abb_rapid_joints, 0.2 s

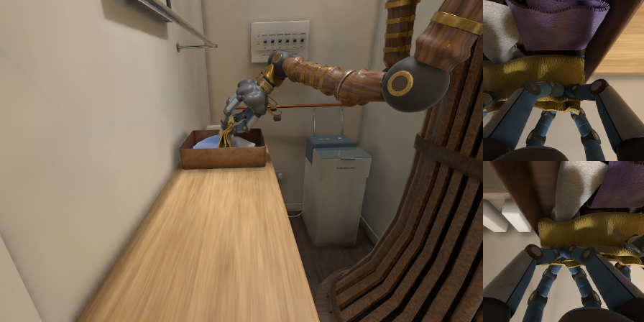R joints -16 -15 30 120 16 -64 -57, 602 -370 1005, 68 0 -73, 52 71 48, 13, tips 0 -12 179, 10 -2 179, 0 20 179, -19 3 180. L joints -39 17 -21 86 -31 -80 15, 602 -232 994, 68 1 -73, -52 70 -48, 15, tips 0 17 177, 15 3 176, 0 -18 177, -17 -1 176. Torso joints 597. Base. Camera 534 632 1202, 3 -93 -36, -100 -2 -3
T_ROB_R: MoveAbsJ [-15.6,-14.9,30.0,120.0,16.0,-64.4,-56.9], vmax, fine, tool0;
T_ROB_R: g_MoveTo 13.2;
T_ROB_R: Set_thumb [0.0,-12.3,178.6];
T_ROB_R: Set_index [9.7,-1.7,179.4];
T_ROB_R: Set_middle [-0.1,20.4,178.7];
T_ROB_R: Set_ring [-19.4,3.3,180.0];
T_ROB_L: MoveAbsJ [-39.2,16.7,-20.8,86.4,-31.5,-79.8,15.3], vmax, fine, tool0;
T_ROB_L: g_MoveTo 15.4;
T_ROB_L: Set_thumb [0.0,17.4,176.8];
T_ROB_L: Set_index [15.2,2.6,175.6];
T_ROB_L: Set_middle [-0.3,-17.5,176.8];
T_ROB_L: Set_ring [-17.3,-1.3,176.4];
Set_torso [596.6];
Set_base [0.0,0.0,0.0];

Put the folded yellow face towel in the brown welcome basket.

T_ROB_R: MoveAbsJ [-15.6,-15.6,29.9,120.1,15.6,-67.2,-56.5], vmax, fine, tool0;
T_ROB_R: g_MoveTo 0.0;
T_ROB_R: Set_thumb [0.0,0.1,171.3];
T_ROB_R: Set_index [-9.9,0.0,166.5];
T_ROB_R: Set_middle [0.4,1.2,168.2];
T_ROB_R: Set_ring [2.7,-0.3,167.7];
T_ROB_L: MoveAbsJ [-39.7,16.2,-20.5,86.5,-28.9,-81.2,15.1], vmax, fine, tool0;
T_ROB_L: g_MoveTo 0.3;
T_ROB_L: Set_thumb [0.0,9.3,172.5];
T_ROB_L: Set_index [5.0,0.4,169.9];
T_ROB_L: Set_middle [-0.4,-4.4,169.5];
T_ROB_L: Set_ring [-5.3,0.0,169.8];
Set_base [-0.1,0.0,0.0];
